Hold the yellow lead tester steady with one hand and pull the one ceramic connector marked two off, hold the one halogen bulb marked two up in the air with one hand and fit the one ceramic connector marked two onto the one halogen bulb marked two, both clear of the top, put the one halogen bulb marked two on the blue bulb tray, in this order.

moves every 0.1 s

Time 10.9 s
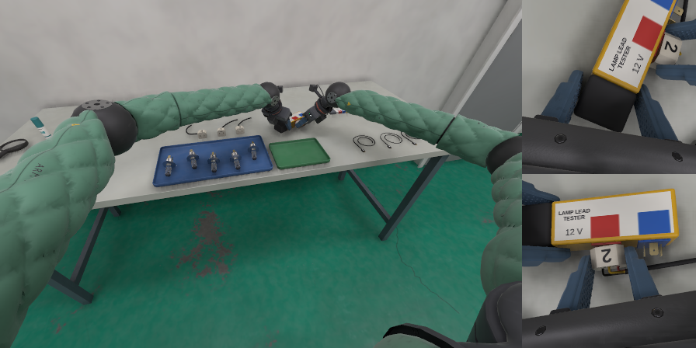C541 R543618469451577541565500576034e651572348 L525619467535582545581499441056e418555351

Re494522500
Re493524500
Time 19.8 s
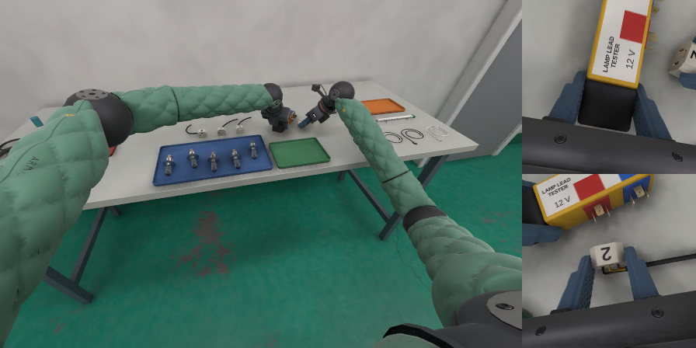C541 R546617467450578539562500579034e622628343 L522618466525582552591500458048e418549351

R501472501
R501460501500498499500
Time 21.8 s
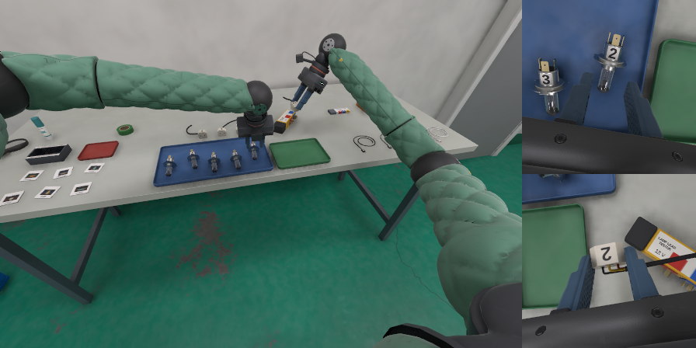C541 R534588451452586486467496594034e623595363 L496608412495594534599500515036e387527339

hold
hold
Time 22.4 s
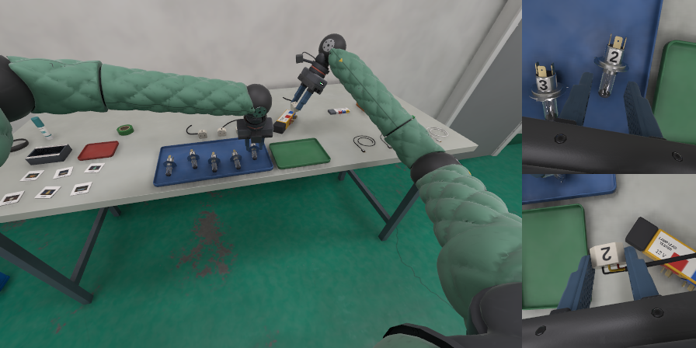C541 R534588451452586486467496594034e623595363 L495611413495594533599501514036e388529340

L498514505
L498513504500500500500
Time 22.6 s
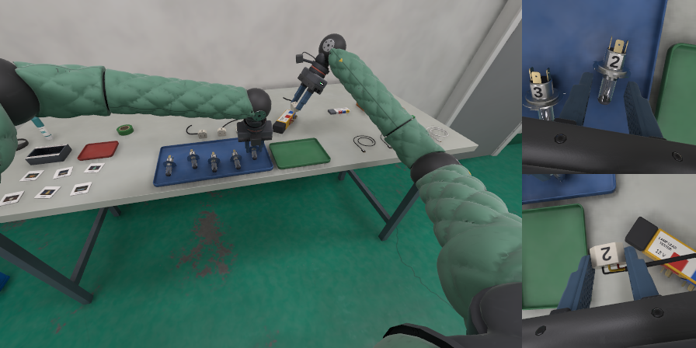C541 R534589451452586486467496594034e623595363 L495615415495594533599501514036e388531340

L499512504
L499509503
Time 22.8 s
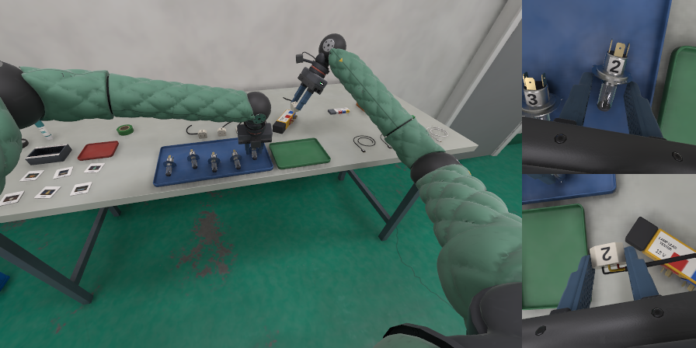C541 R534589451452586486467496594034e623595363 L495617416494594533599501514036e389533340

L499505503
L499501501
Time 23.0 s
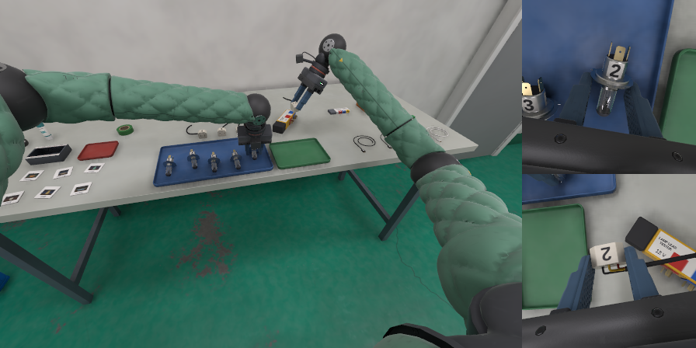C541 R534589451452586486467496594034e623595363 L494618416495594533599501514036e389534341

hold
L499499499500500500464
hold
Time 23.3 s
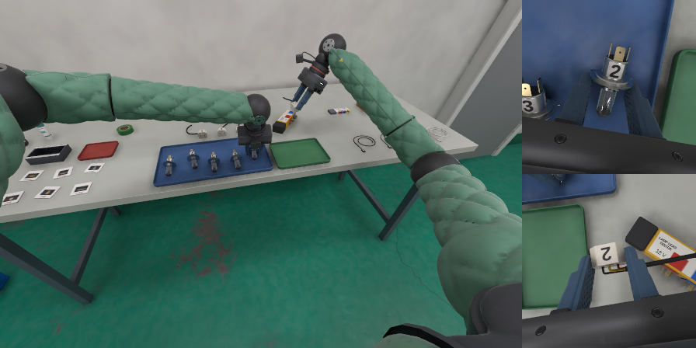C541 R534589451452586486467496594034e623595363 L494619416495594533599501514036e389534341

hold
hold
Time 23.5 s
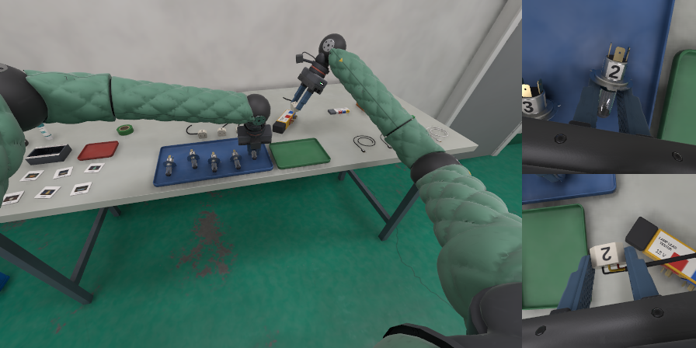C541 R534589451452586486467496594034e623595363 L494619417494594533599501514019e389534341

hold
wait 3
L500485499e504495501
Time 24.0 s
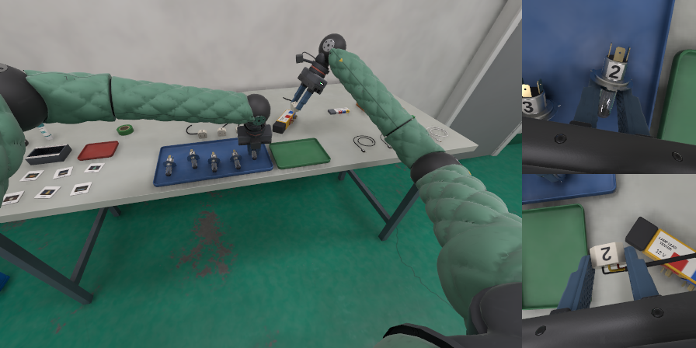C541 R534589451452586486467496594034e623595363 L494619416494594533599501514018e389534341

L500472499500501500500
L500465499499507500500
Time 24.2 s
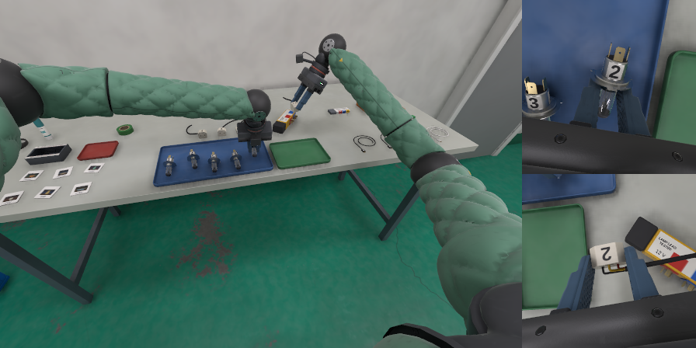C541 R534589451452586486467496594034e623595363 L494613417495594533599501513018e389530340

R498497497501499500500 L499472498498513500500
R487497491501493499500e496490506 L498477499498517500500
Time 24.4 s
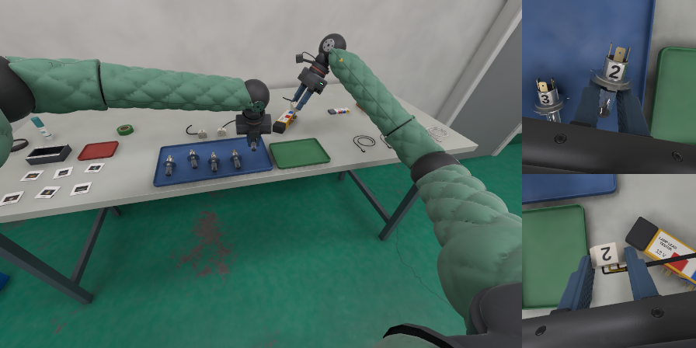C541 R533588451451586486466496594034e623595363 L494608417497595532600501505018e387529339

R476497484501487498500e496479510 L499482499498518500500
R471497480500483497500e494473513 L499485500498519501500
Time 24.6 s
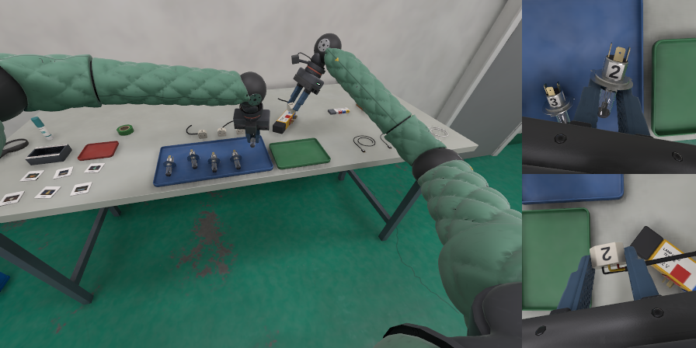C541 R529588448454587483458496591034e623591364 L494604417501595530600501492018e385528338

R470497479500483497500e491475513 L499485499498520501500
R471497480500483498500e486479514 L499485499498520500500
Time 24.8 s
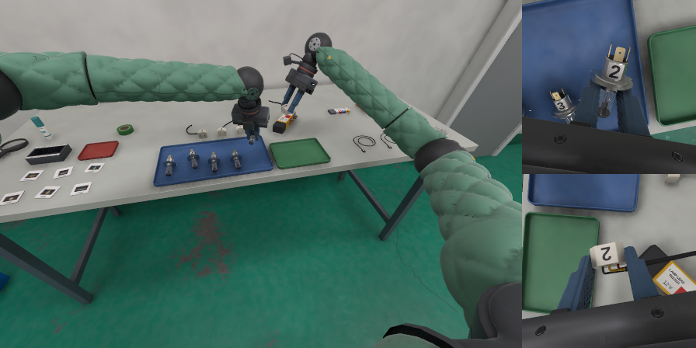C541 R523588444459588477447497585034e623585366 L494602417505596528598502478018e384527337

R470496479501483498500e485478514 L499484499498520500500
R470497479501483497500e485475514 L499486499498519500500
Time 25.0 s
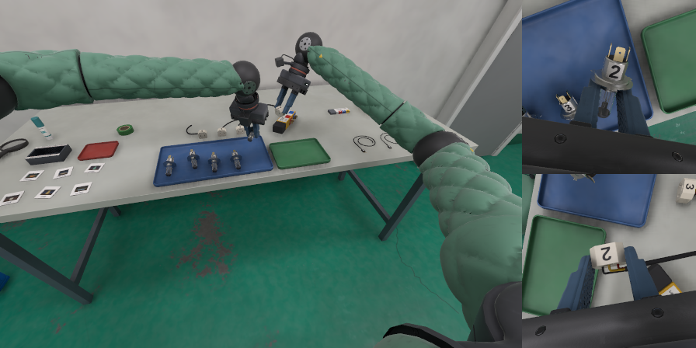C541 R519588441462589474440498580034e621580369 L494600417508596527595501468018e382527337

R471497479501483497500e482478514 L499485498498520500500
R475497481500486498500e483482512 L498485498498520500500
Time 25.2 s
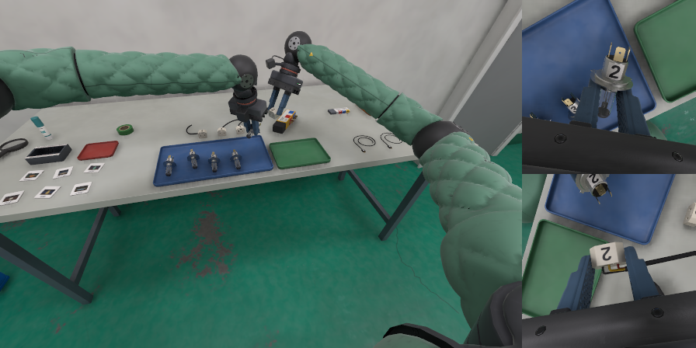C541 R511588436469590469428499570034e618575371 L494596417512597523587501451018e381527336

R479499483500490499500e486488509 L499486498498518501500
R484500484e492493505 L500490499499512501500
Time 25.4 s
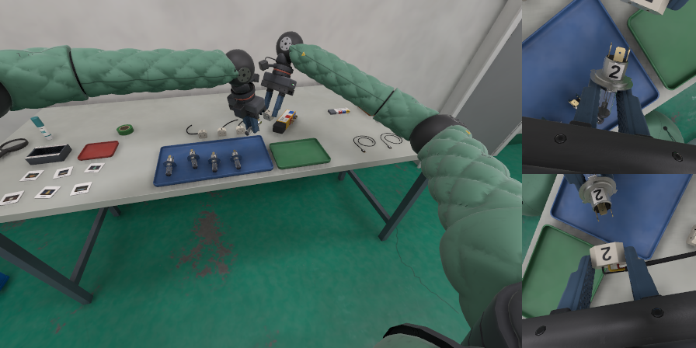C541 R508588433472590467424500565034e617571372 L494594417514597521582500442018e381528336

R488501486
R493500490500500500500
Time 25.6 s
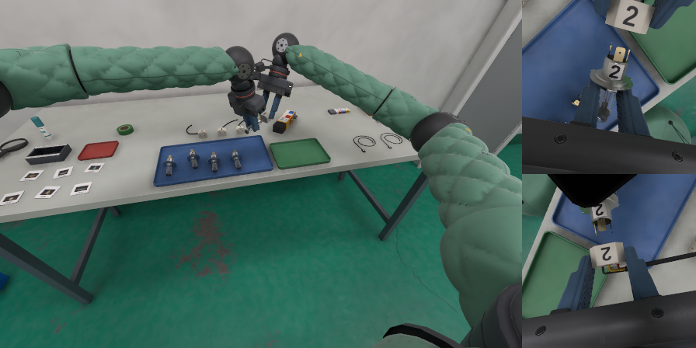C541 R505589429472590467422499563034e617571373 L494593417515597519577501437018e381528336

hold
hold
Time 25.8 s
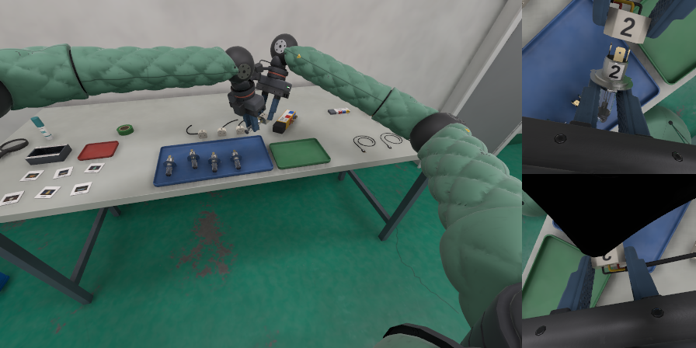C541 R504589428473590467422500563034e617571373 L494593417515597519577501437018e381528336

R499498499
hold
R498496497
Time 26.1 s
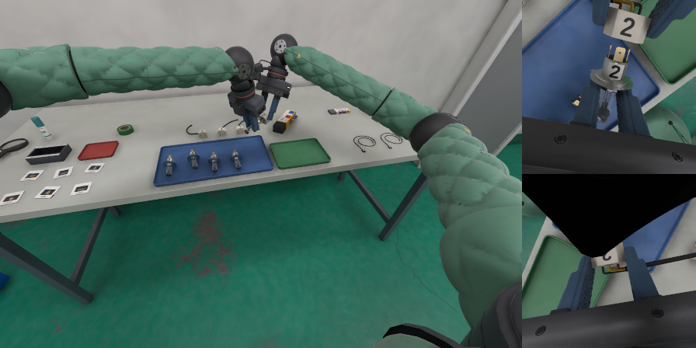C541 R504589428473590467422500563034e616571373 L494593417515597519577501437018e381528336

R496494496
R496494496 L499498498
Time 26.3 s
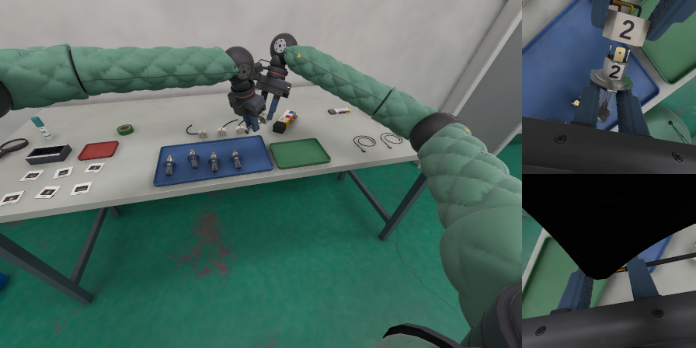C541 R504588428472590467422500563034e616571373 L494593417515597519577501437018e381528336

R496497496
R497498496
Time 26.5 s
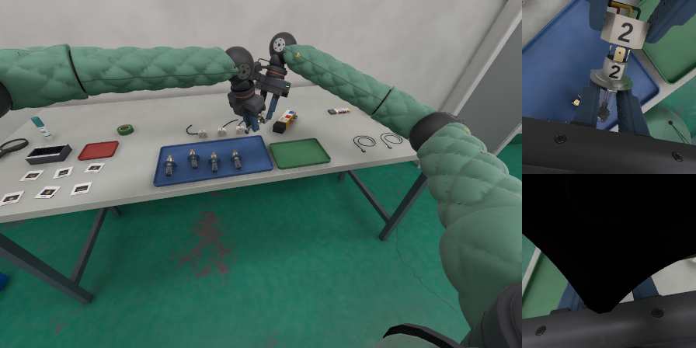C541 R503588427472590467422500563034e616571373 L494593416515597519577501437018e381528336

R497499496
R498499496
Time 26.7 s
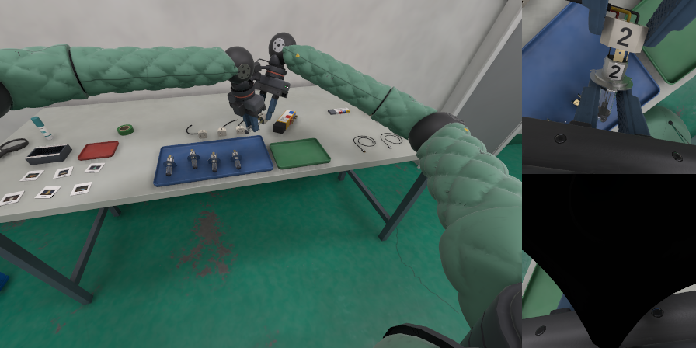C541 R502588427473590467422500563034e616571373 L494593416515597519577501437018e381528336

R497499496
hold
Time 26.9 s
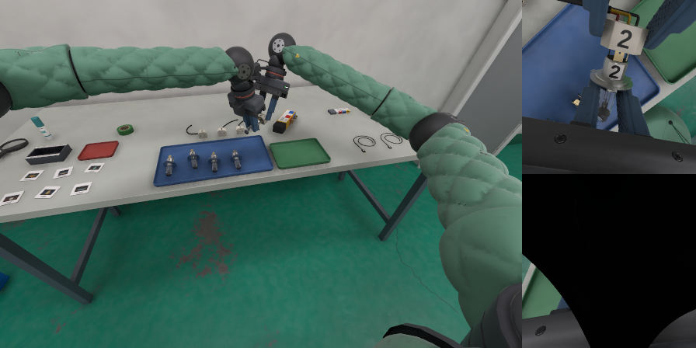C541 R502588426473590467422500563034e616571373 L494593416515597519578501437018e381528336

hold
hold
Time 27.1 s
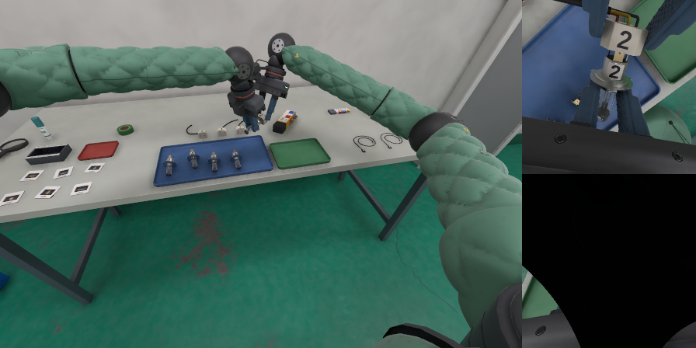C541 R502588426473590467422500563034e616571373 L494593416514597519578501437018e381528336

R496500495
R493500492 L501498500
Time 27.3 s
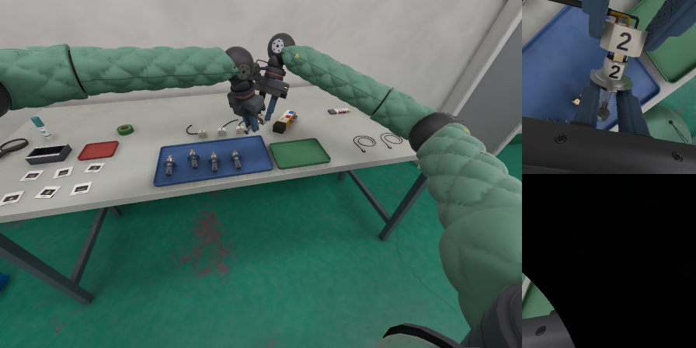C541 R502588426473590467422500563034e616571373 L494593416514597519578501437018e381528336

R492501490499500501500 L502497501
R492501490498499501500 L503496503501500498500
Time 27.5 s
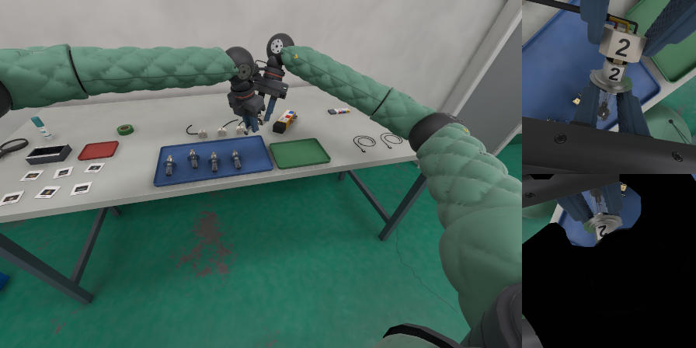C541 R501588425473591467423500563034e616571373 L494593416514597518578501437019e381528336

R493501491497494501500 L504496504
R492501492498490500500 L504496504502500498500
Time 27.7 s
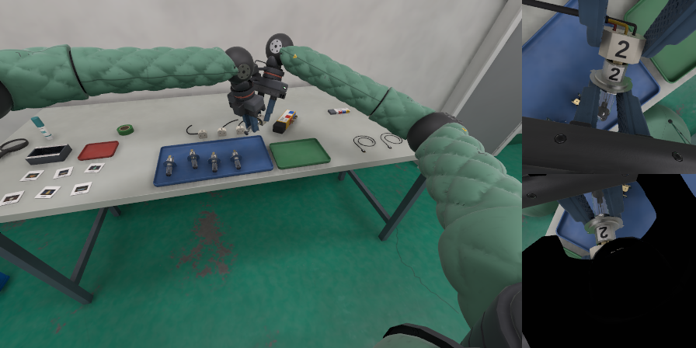C541 R501588425475590465420501560034e615571373 L494593416514597518577500437018e381528336

R492501492502496498500
R493501491505507498500
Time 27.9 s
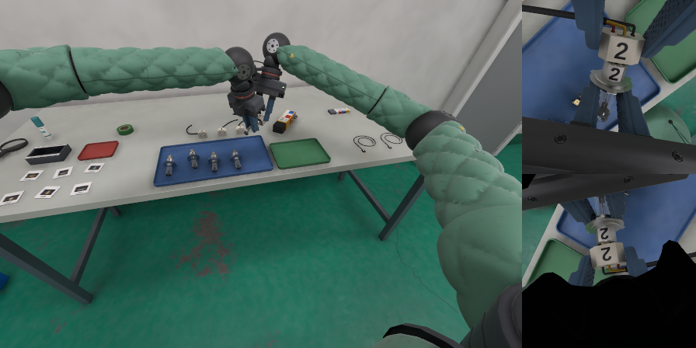C541 R501588425478592468420501559034e614570374 L494593416515597518578500437018e381528335

R495501491502513503500
R495501491495512508500 L505495503
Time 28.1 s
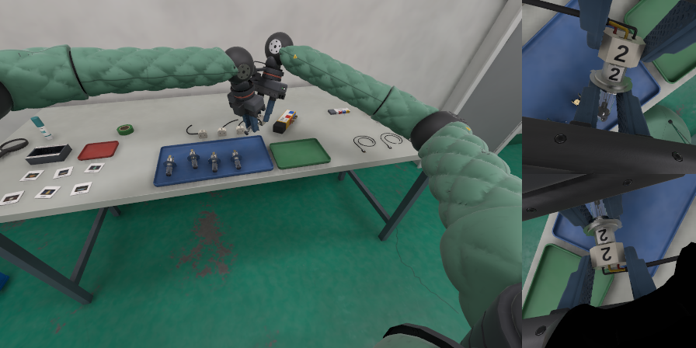C541 R501588425473592472426498567034e617570373 L494593416515597518577500437018e381528336

R494502492491502508500
R493502493491492505500
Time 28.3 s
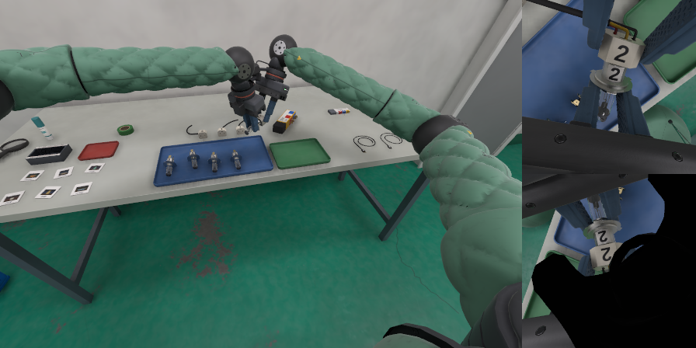C541 R501588425469589467426499567034e618572372 L494593417514597518577500437018e381528336

R492502493495487500500 L502496504502500498500
R492501493500489497500
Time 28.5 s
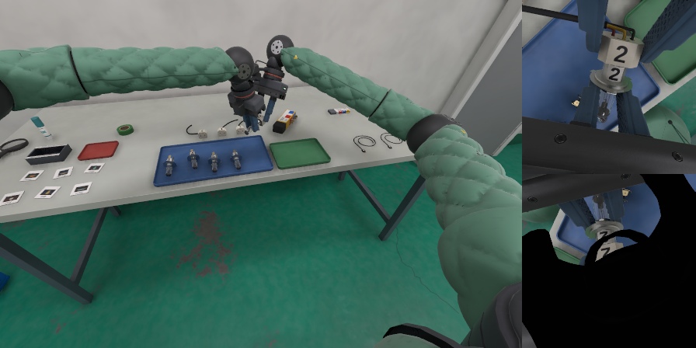C541 R500588424473589463420501561034e615572373 L494593417515597518577500437018e381528336

R493500492505497496500
R495500491507505496500 L504495502
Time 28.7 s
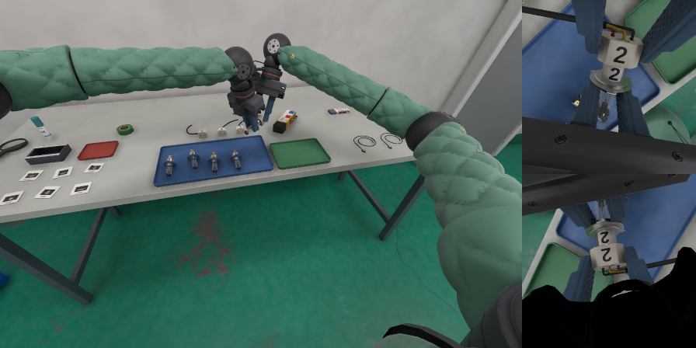C541 R500588424476592468421501561034e614571374 L494593417515597519577500437018e381528335

R496501491504508500500 L505495503
R495502492498506504500 L505496504
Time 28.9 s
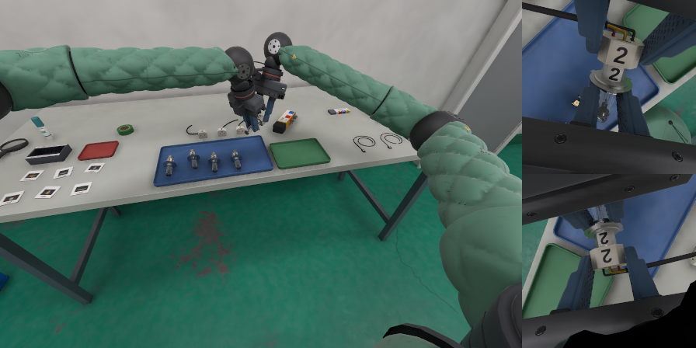C541 R501588424475593472424499565034e616570373 L494593417515597519577500436018e381528336

R494503493494501505500
R492502492494496504500 L503496504502499498500
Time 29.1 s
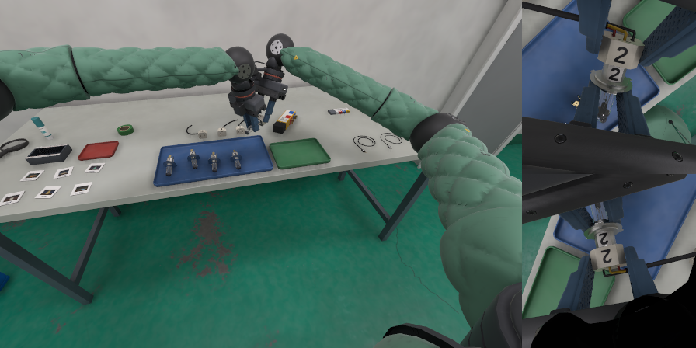C541 R500588424472591469424499565034e617571373 L494593417515597518577500436018e381528336

R492501492495496503500
hold
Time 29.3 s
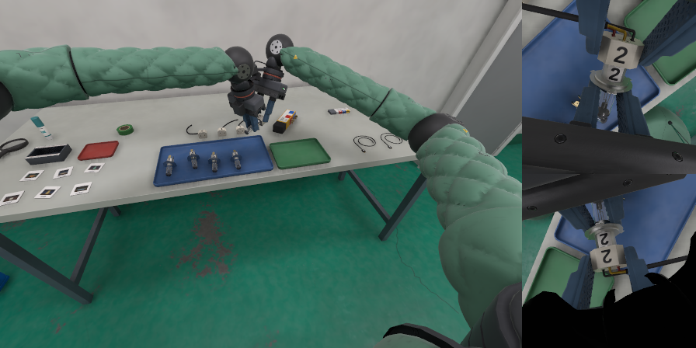C541 R500588424472590467423500564034e616571373 L494593417515597519577500437018e381528336

R496500494 L503496502
R498500496499499501500 L502497500501500499500
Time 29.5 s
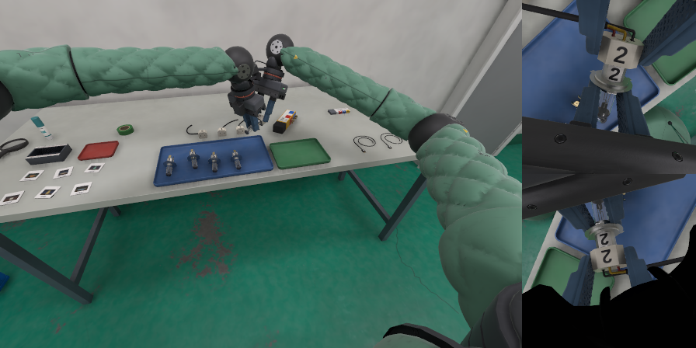C541 R500588424472590467423500564034e616572373 L494593417515597519577500437018e381528336

R499500498 L500498499500500500500
R500500499500499500500 L499498498
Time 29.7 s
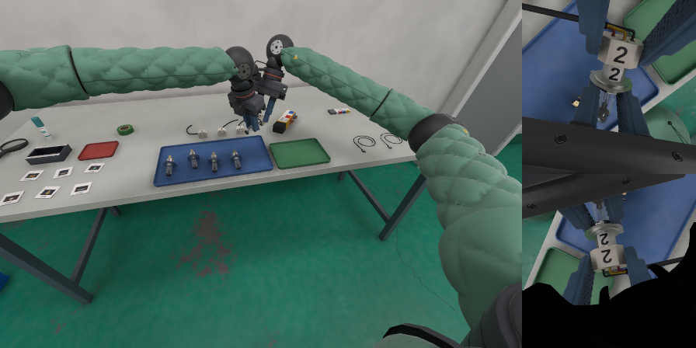C541 R500588424472590466423500563034e616572373 L494593417515597519578500437018e381528336

R501499501 L499498498
R502498502
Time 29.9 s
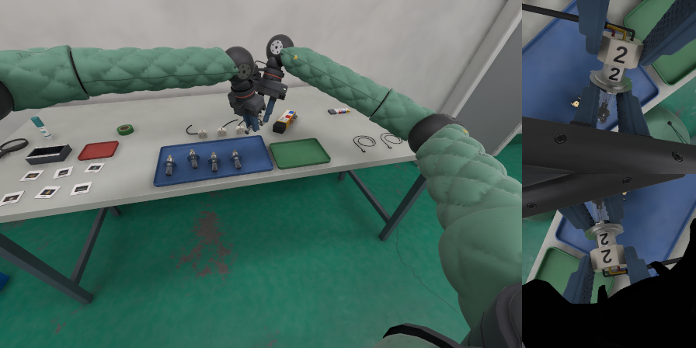C541 R500588424472590466422500563034e616572373 L494593417515597519578500437018e381528336

R503498502
L498498497
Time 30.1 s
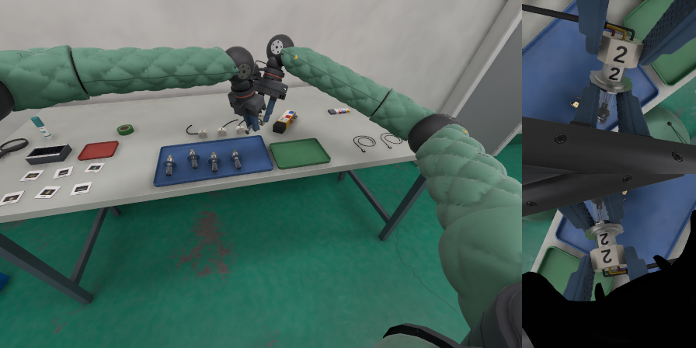C541 R501588425472590466422500563034e616572373 L495593417516597519578500437018e381528336

hold
hold
R501498500501500499516
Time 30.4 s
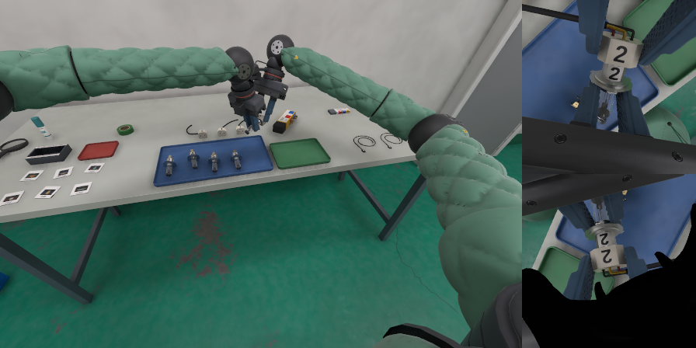C541 R501588424472589466422499563034e616572373 L495593417516597519578500437018e381528336

R500499499
hold
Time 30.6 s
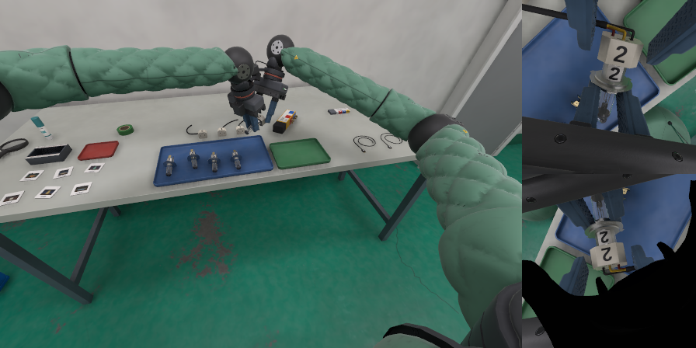C541 R501589424472590466422500563050e616572373 L494593417515597519577500437018e381528336

R500498499
R500495500
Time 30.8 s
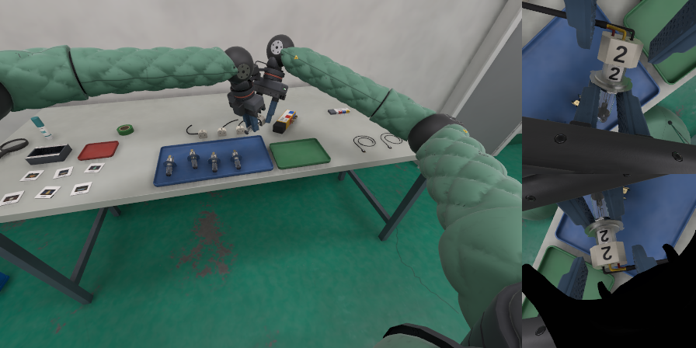C541 R501589425472590466422500563050e616572373 L494593417515597519577500437018e381528336

R501492502
R504483504
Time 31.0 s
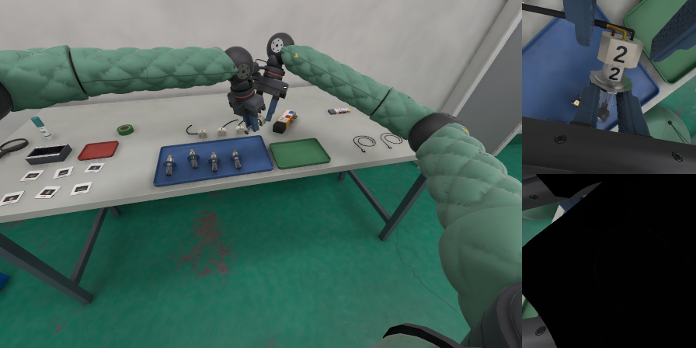C541 R501587425472590466422500563050e616571373 L494593417515597519577500437018e381528336

R507476508 L500499498499499501500
R512470513e495482505 L500503496495493502500
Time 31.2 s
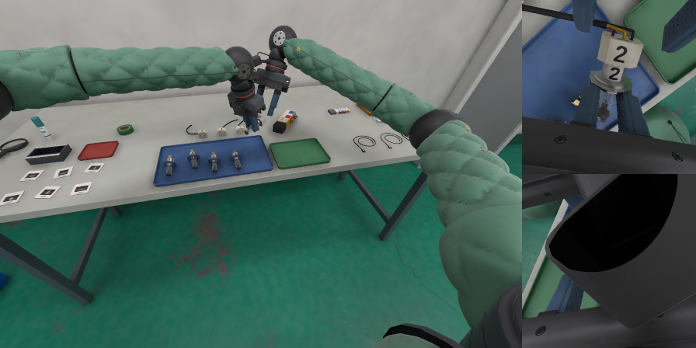C541 R503582427472590466422500563050e616569373 L494593416514597518578500438018e381528336

R517470517e498474504 L500506495492488504500e518501509
R523471523e499474503 L499509494490484505500e522502511
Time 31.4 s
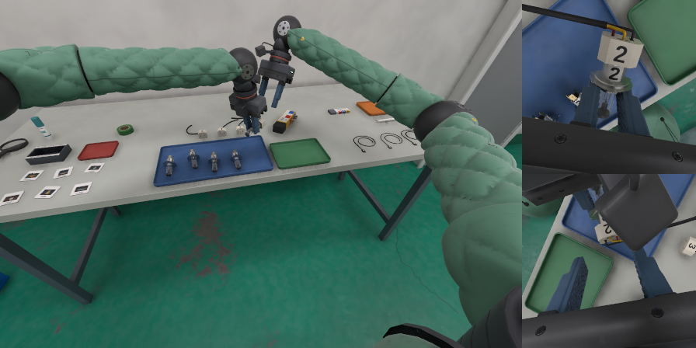C541 R507576432472590466422500563050e616564374 L494595416510599513584499446018e384528337

R525474525e498476503 L500508494489484505500e523502511
R517485516e495485504 L500509494489484505500
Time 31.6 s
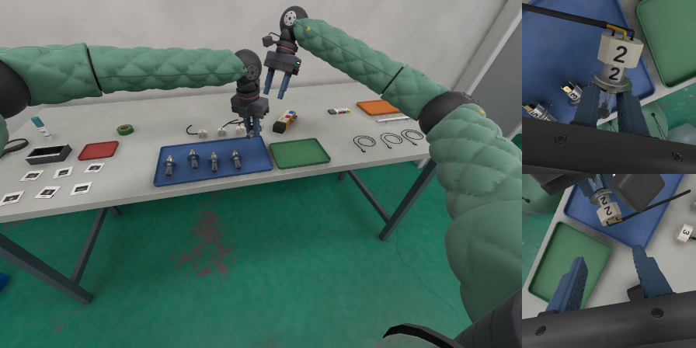C541 R512571437472590466422500563050e617558374 L494597415505600505590497456018e387527339

R506492506 L500509494489484505500
R499498499 L501511493489484505500
